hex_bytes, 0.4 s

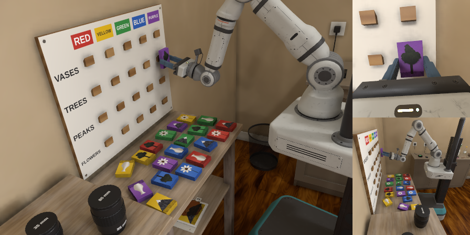R -78 364 1234, -83 -27 50, 52 -1 86, 55. Camera 1436, -4 47 88, 100 9 0

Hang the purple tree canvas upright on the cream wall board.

7327FC8BB800800800825
